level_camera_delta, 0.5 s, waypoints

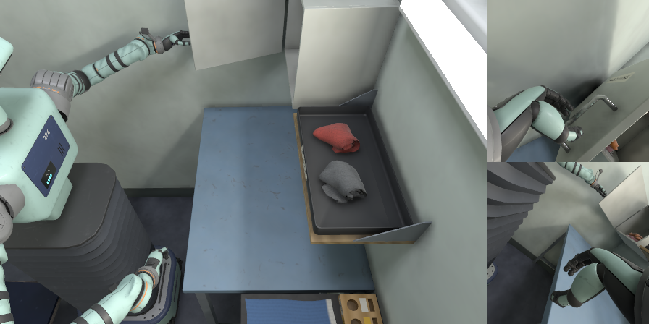R -278 969 389, 4 98 20, 19 -21 96, 40, tips 13 13 104, 17 65 105, 4 66 105. L -210 650 1130, 87 -8 -48, -48 0 -87, 31, tips 13 -17 104, 18 -61 105, 4 -62 105. Base. Camera 1072, -2 77 63, 100 2 0

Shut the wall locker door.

R500500500500500500499t500500500i500500500m500500500 L534501494500502500499t500500500i500500500m500500500 B500500500
